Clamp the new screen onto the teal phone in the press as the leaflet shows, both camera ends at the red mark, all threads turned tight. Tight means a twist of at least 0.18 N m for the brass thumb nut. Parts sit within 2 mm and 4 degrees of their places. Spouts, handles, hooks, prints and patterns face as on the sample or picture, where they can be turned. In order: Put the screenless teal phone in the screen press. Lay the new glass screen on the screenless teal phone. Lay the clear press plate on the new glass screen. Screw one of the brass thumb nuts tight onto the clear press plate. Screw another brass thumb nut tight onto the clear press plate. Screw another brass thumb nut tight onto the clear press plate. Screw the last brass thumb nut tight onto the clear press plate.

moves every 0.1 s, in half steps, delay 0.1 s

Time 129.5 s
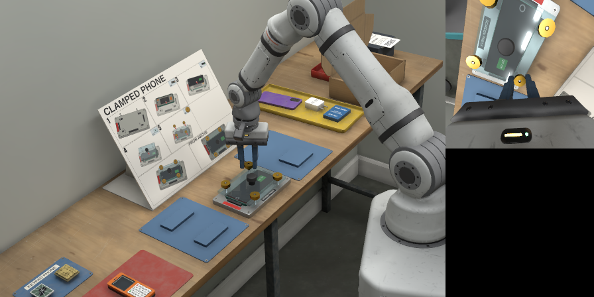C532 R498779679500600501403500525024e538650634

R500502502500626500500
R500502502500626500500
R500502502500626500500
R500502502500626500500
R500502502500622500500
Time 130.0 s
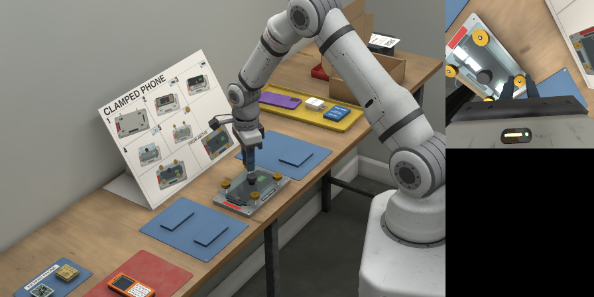C532 R498779679500600501479499598024e538650634

R500502502500604500500
R500502502502574500510
R500502502502518500500
R502502500500462500500
R502502500500414500500
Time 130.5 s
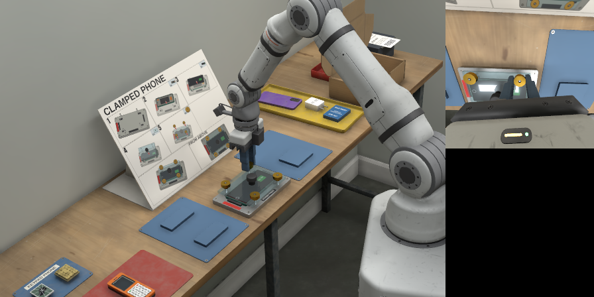C532 R498779679500600501549499587025e538650634

R500500500500388500500
R500500500500376500500
R500500500500374500500
R500500500500372500500
R500498500500372500500
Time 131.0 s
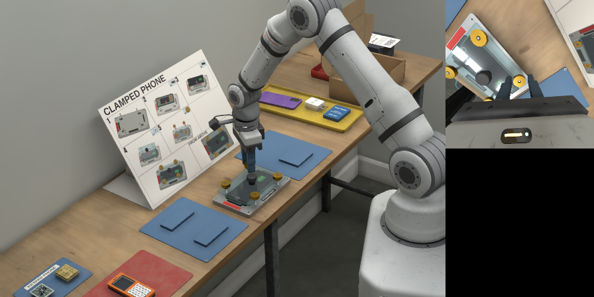C532 R498779680500600501459499591034e538650634

R500500500500374498500
R500500500500374498500
R500500500500374500500
R500500500500374500500
R502500500500374500500
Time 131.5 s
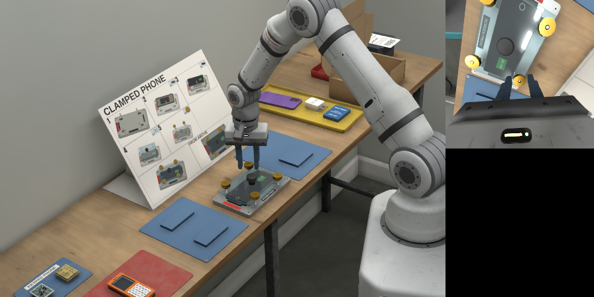C532 R498779680500600501401500515034e538651634

R500500498500374500500
R500498500500374500500
R500498500500372500500
R500500500500372498500
R500500500502374498500
